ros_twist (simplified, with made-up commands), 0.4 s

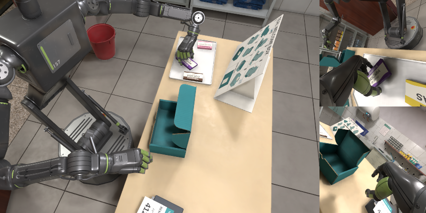R 554 -173 974, 32 28 -91, 66 62 42, 27, tips 15 18 124, 15 76 125, 6 44 75, -10 40 66, -21 39 59. L 409 490 818, 32 -12 -94, 35 94 0, 44, tips 14 -6 125, 14 -86 125, 6 -43 74, -10 -40 66, -21 -39 60. Base. Camera 748 -392 1759, -28 48 -83, 86 50 0

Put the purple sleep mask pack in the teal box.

right_twist: {linear: {x: 0.000, y: 0.000, z: 0.000}, angular: {x: 0.00, y: 0.00, z: 0.00}}
right_gripper: {position: 0.026}
right_thumb: {thumb_x: 0.000, thumb_y: 0.000, thumb_z: 0.000}
right_index: {index_x: 0.000, index_y: 0.000, index_z: 0.000}
right_middle: {middle_x: 0.000, middle_y: 0.000, middle_z: 0.000}
right_ring: {ring_x: 0.000, ring_y: 0.000, ring_z: 0.000}
right_little: {little_x: 0.000, little_y: 0.000, little_z: 0.000}
left_twist: {linear: {x: 0.000, y: 0.002, z: 0.002}, angular: {x: 0.00, y: 0.00, z: 0.00}}
left_gripper: {position: 0.036}
left_thumb: {thumb_x: 0.001, thumb_y: -0.005, thumb_z: 0.000}
left_index: {index_x: 0.002, index_y: 0.010, index_z: 0.000}
left_middle: {middle_x: 0.000, middle_y: 0.000, middle_z: 0.000}
left_ring: {ring_x: 0.000, ring_y: 0.000, ring_z: 0.000}
left_little: {little_x: 0.000, little_y: 0.000, little_z: 0.000}
cmd_vel: {linear: {x: 0.000, y: 0.000}, angular: {z: 0.000}}
